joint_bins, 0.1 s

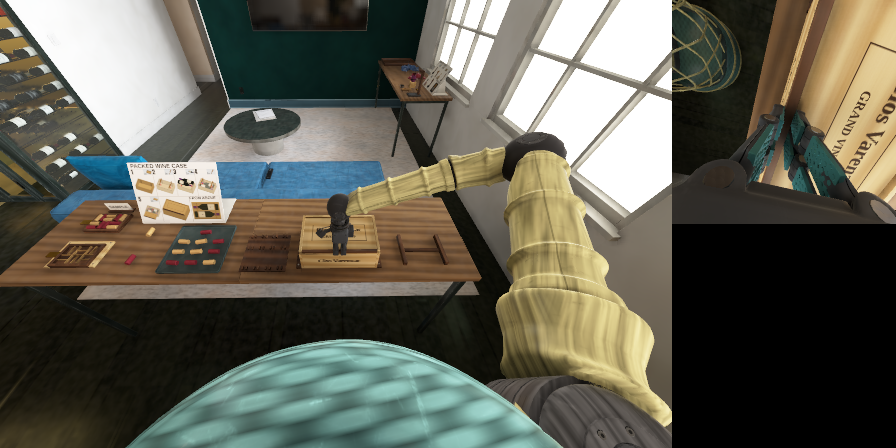R joints 97 39 59 113 83 64 -6, 648 -121 127, 1 0 -100, 99 -17 1, 12. Torso joints 816. Base. Head -10 47. Camera 128 -15 844, 67 -12 -73, -18 -98 0

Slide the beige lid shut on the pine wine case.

128 128 128 128 128 128 128 0 128 128 128 128 128 128
